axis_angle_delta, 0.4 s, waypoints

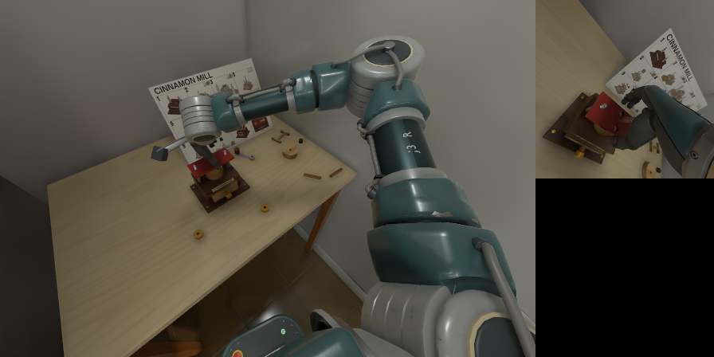R 584 -39 139, 5 -20 -98, 96 28 -1, 67, tips 15 6 125, 24 88 126, 7 87 125, -10 41 63, -22 40 57. Base. Camera 125 -33 555, 58 -25 -77, -40 -92 0

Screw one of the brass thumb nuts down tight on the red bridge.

position: -1.6 1.0 4.3; rotation: 0.33 0.12 0.93 3.8; gripper: 6.7; thumb: 0.0 0.0 0.0; index: 0.0 0.0 0.0; middle: 0.0 0.0 0.0; ring: 0.0 0.0 0.3; little: 0.0 0.0 0.2
base: 0.0 0.0 0.0
